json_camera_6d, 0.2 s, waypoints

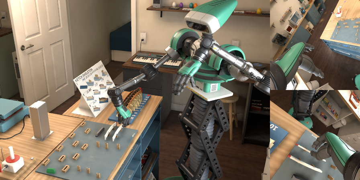R -78 208 1937, -27 82 50, 90 40 -17, 11, tips 16 31 124, 21 57 126, 4 57 125, -10 40 66, -22 39 59. L 225 -9 1431, 1 91 42, 82 -25 51, 96, tips 15 12 123, 21 -106 124, 4 -106 125, -12 -107 122, -28 -104 102. Base. Camera 1074, -1 -91 -42
{"right": {"position": [-0.078, 0.208, 1.937], "rotation": [0.337, -0.402, 0.851, 0.901, 0.401, -0.167], "gripper": 0.011, "thumb": [0.016, 0.031, 0.124], "index": [0.021, 0.057, 0.126], "middle": [0.004, 0.057, 0.125], "ring": [-0.010, 0.040, 0.066], "little": [-0.022, 0.039, 0.059]}, "left": {"position": [0.225, -0.009, 1.431], "rotation": [-0.566, -0.337, 0.752, 0.824, -0.246, 0.510], "gripper": 0.096, "thumb": [0.015, 0.012, 0.123], "index": [0.021, -0.106, 0.124], "middle": [0.004, -0.106, 0.125], "ring": [-0.012, -0.107, 0.122], "little": [-0.028, -0.104, 0.102]}, "base": [0.000, 0.000, 0.000]}

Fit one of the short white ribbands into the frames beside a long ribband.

{"right": {"position": [-0.079, 0.212, 1.938], "rotation": [0.337, -0.395, 0.855, 0.900, 0.402, -0.169], "gripper": 0.011, "thumb": [0.015, 0.031, 0.124], "index": [0.021, 0.057, 0.126], "middle": [0.004, 0.057, 0.125], "ring": [-0.010, 0.040, 0.066], "little": [-0.021, 0.039, 0.059]}, "left": {"position": [0.225, -0.010, 1.432], "rotation": [-0.566, -0.337, 0.752, 0.824, -0.245, 0.510], "gripper": 0.096, "thumb": [0.015, 0.012, 0.123], "index": [0.021, -0.106, 0.124], "middle": [0.004, -0.106, 0.125], "ring": [-0.012, -0.107, 0.122], "little": [-0.028, -0.104, 0.102]}, "base": [0.000, 0.000, 0.000]}
